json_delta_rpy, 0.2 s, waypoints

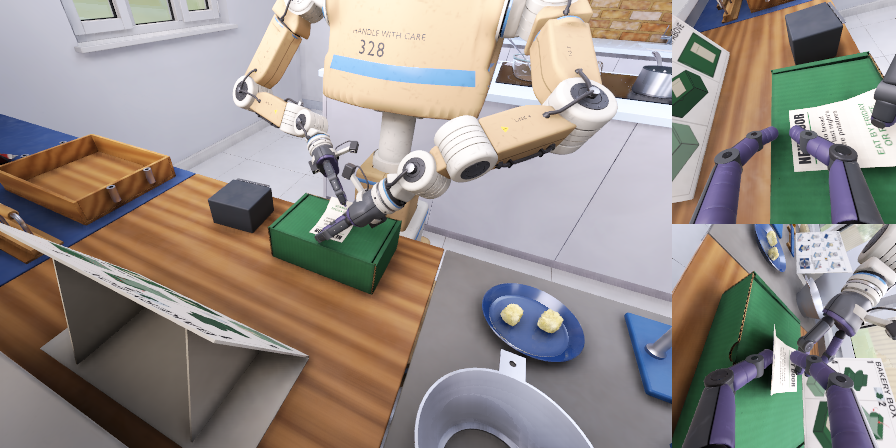R 361 -9 919, 61 68 -41, 57 -1 82, 17, tips 0 -19 146, 0 15 147. L 461 -4 904, 10 -71 -69, -98 3 -17, 12, tips 0 14 146, 0 -14 147. Base. Camera 912 229 1319, -72 -33 -61, -43 90 2

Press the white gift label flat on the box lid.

{"right": {"position": {"x": 0.4, "y": 0.4, "z": -0.8}, "rotation": {"roll": -0.2, "pitch": -0.8, "yaw": -0.3}, "thumb": {"thumb_x": 0.0, "thumb_y": -0.6, "thumb_z": 0.0}, "index": {"index_x": 0.0, "index_y": -0.1, "index_z": -0.7}}, "left": {"position": {"x": -6.4, "y": -0.1, "z": -3.7}, "rotation": {"roll": 0.1, "pitch": -0.1, "yaw": 0.2}, "thumb": {"thumb_x": 0.0, "thumb_y": 0.7, "thumb_z": 0.3}, "index": {"index_x": 0.0, "index_y": -0.1, "index_z": 0.1}}}
